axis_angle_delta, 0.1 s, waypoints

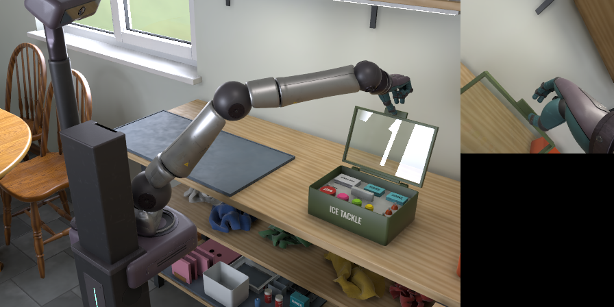R 669 -409 304, 44 -20 -87, 89 16 42, 32, tips 15 23 124, 23 70 126, 6 71 125, -10 40 66, -21 39 60. Base. Camera -730 -1012 879, 67 60 -44, 66 -75 -2

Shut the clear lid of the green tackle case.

position: -0.1 0.0 0.0; rotation: 0.97 0.23 0.11 0.4; gripper: 3.3; thumb: 0.0 0.0 0.0; middle: 0.0 0.1 0.0; ring: 0.0 0.0 0.0; little: 0.1 0.0 -0.1
base: 0.0 0.0 0.0
